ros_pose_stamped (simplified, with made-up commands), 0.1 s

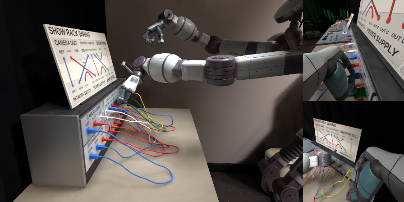R 863 -238 1276, -15 45 -88, 94 35 1, 21, tips 24 29 133, 25 87 135, 8 54 93. L 1009 167 981, 46 11 -88, 15 -99 -5, 1, tips 20 -42 133, 27 -71 138, 9 -56 78. Base. Camera 741 1169 1275, 10 -96 -26, -100 -10 -1
right_pose: {position: {x: 0.8627, y: -0.2380, z: 1.2762}, orientation: {x: -0.552, y: -0.797, z: -0.145, w: 0.196}}
right_gripper: {position: 0.0212}
right_thumb: {thumb_x: 0.0241, thumb_y: 0.0291, thumb_z: 0.1334}
right_index: {index_x: 0.0252, index_y: 0.0871, index_z: 0.1351}
right_middle: {middle_x: 0.0082, middle_y: 0.0543, middle_z: 0.0932}
left_pose: {position: {x: 1.0091, y: 0.1669, z: 0.9811}, orientation: {x: -0.967, y: -0.068, z: -0.242, w: 0.042}}
left_gripper: {position: 0.0008}
left_thumb: {thumb_x: 0.0201, thumb_y: -0.0423, thumb_z: 0.1334}
left_index: {index_x: 0.0271, index_y: -0.0707, index_z: 0.1376}
left_middle: {middle_x: 0.0086, middle_y: -0.0564, middle_z: 0.0782}
base: {forward: 0.0000, left: 0.0000, turn_left: 0.000}

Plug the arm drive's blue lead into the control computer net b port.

right_pose: {position: {x: 0.8652, y: -0.2385, z: 1.2744}, orientation: {x: -0.553, y: -0.796, z: -0.145, w: 0.198}}
right_gripper: {position: 0.0210}
right_thumb: {thumb_x: 0.0242, thumb_y: 0.0290, thumb_z: 0.1337}
right_index: {index_x: 0.0253, index_y: 0.0865, index_z: 0.1350}
right_middle: {middle_x: 0.0081, middle_y: 0.0544, middle_z: 0.0927}
left_pose: {position: {x: 1.0182, y: 0.1662, z: 0.9769}, orientation: {x: -0.967, y: -0.071, z: -0.242, w: 0.048}}
left_gripper: {position: 0.0000}
left_thumb: {thumb_x: 0.0281, thumb_y: -0.0698, thumb_z: 0.1173}
left_index: {index_x: 0.0332, index_y: -0.0423, index_z: 0.1172}
left_middle: {middle_x: 0.0086, middle_y: -0.0564, middle_z: 0.0775}
base: {forward: 0.0001, left: 0.0001, turn_left: 0.000}
